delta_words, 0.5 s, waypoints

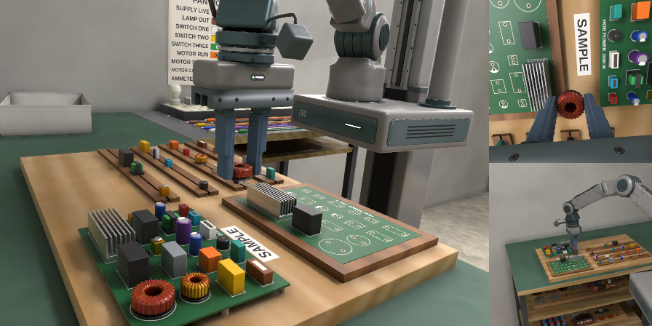R 2 125 439, 0 100 1, -82 1 -57, 31. Camera 216, 2 26 96, 100 -6 0

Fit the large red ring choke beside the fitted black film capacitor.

R right 89 down 5 near 65 tipaway 0 close 31
